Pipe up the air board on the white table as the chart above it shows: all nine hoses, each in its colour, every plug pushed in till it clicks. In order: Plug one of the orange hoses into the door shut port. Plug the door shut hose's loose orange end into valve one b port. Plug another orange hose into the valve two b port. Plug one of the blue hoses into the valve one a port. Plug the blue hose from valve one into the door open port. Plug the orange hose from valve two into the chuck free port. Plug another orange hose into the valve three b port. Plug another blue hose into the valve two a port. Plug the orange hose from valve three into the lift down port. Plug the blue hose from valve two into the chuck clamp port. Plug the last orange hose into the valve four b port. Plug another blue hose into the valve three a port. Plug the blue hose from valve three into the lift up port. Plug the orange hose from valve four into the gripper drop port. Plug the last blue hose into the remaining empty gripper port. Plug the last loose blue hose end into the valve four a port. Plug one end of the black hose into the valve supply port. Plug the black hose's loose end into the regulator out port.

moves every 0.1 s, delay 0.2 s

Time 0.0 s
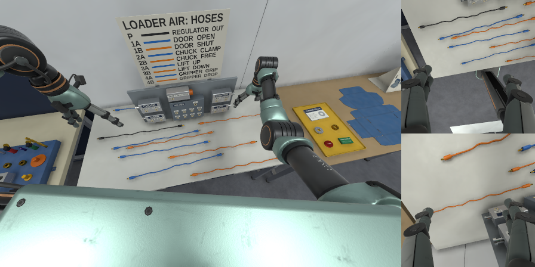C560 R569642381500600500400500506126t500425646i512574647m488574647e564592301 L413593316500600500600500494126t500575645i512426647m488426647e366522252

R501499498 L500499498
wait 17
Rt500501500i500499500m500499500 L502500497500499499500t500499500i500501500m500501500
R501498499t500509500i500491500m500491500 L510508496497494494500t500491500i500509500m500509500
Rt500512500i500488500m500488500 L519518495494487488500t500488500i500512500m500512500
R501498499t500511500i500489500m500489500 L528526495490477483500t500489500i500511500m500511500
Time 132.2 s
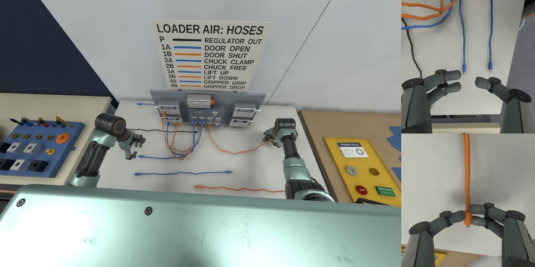C560 R609687347518597517449495586007t500487629i512509629m488512631e585620259 L420656318499600500487500401022t500520630i512481631m488481631e399617243

R441495507505468507500m500482489
R440496507504467507500t500519487
R442496507503468507500
R442496507502469507500t500517489i500487493m500483491
R451497510501473507500t500514491i500489494m500486492
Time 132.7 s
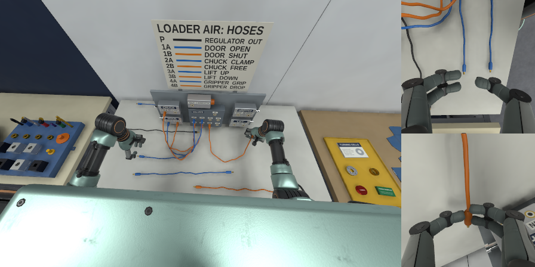C560 R578683351494595530412481543007t500487629i512509630m488512631e574625254 L420656318499600500487500401022t500520630i512481631m488481631e400617244

R463498513501479506500
R478499514500487504500m500486492
R491500512500494502500
R500500507
hold
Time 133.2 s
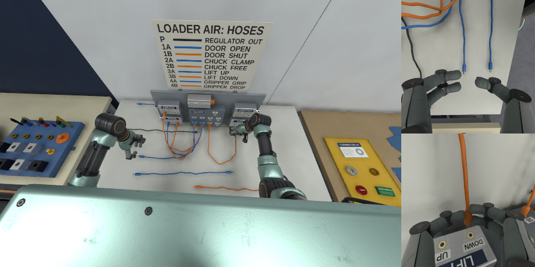C560 R555683357472593524404471502006t500487630i512509630m488512632e565623263 L421656318499600500487500401022t500520630i512481631m488481631e400617243

hold
hold
hold
R501499501
R501498503501501500500
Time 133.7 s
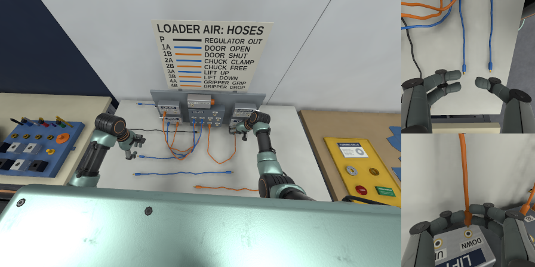C560 R554683359471593524405470501006t500487630i512509630m488512632e565622266 L420656318499600501487500401022t500520630i512481631m488481631e400617243

R501497504
R501497503
R501497503501500499500
R501498503
R500498505501500500500
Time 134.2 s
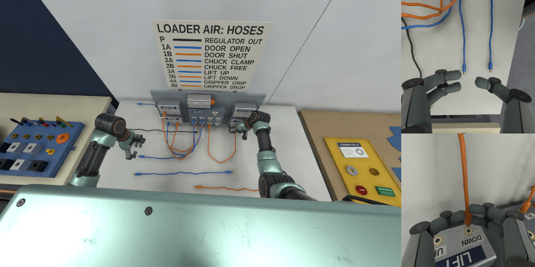C560 R554682360472593525405470502006t500487630i512509630m488512632e565621267 L420656318499600500487500401022t500520630i512481631m488481631e400617243

R500498505
R501499505
R501499505
R501499505
R501498505m500485492
